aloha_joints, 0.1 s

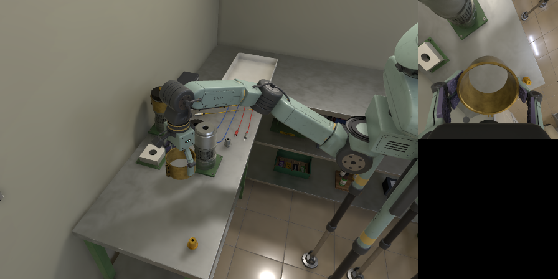R joints 10 110 -78 66 -76 108 2, 761 256 183, 0 0 -100, -85 53 0, 93. Torso joints 618. Base. Camera 491 809 822, 23 -71 -66, -94 -33 3
[0.168, 1.920, -1.363, 1.145, -1.325, 1.890, 0.040, 0.78, 0.618, 0.000, 0.000, 0.000]

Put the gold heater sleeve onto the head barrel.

[0.251, 1.987, -1.336, 1.146, -1.265, 1.945, 0.288, 0.70, 0.618, 0.000, 0.000, 0.000]
